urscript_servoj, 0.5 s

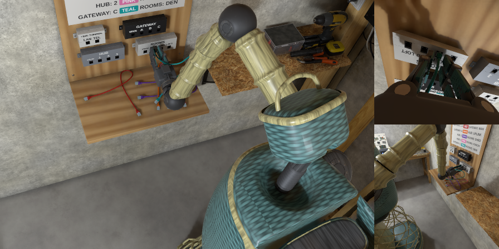R joints 120 -9 16 109 19 91 -14, 864 -37 1047, 98 -9 16, 9 100 -2, 23. Torso joints 691. Base. Camera -175 522 2260, 45 -35 -82, -46 -88 12
servoj([2.1025, -0.1646, 0.2856, 1.8944, 0.3394, 1.5930, -0.2432])
rq_move(203)
set_torso([0.691])
set_base([0.000, 0.000, 0.0000])

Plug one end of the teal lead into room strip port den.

servoj([2.1217, -0.1342, 0.3520, 1.9522, 0.4165, 1.3758, -0.2981])
